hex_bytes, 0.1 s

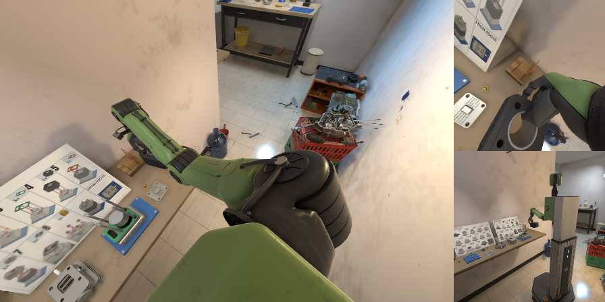R -355 557 402, 38 92 -13, -85 40 35, 20, tips 16 29 124, 33 62 124, 5 66 125, -10 36 62. Base. Head -49 54. Camera 697, 0 81 58, 100 0 0

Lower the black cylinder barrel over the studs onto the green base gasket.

7F67DE7C4800800800F32800800800800800800800800800800800800800800800800800
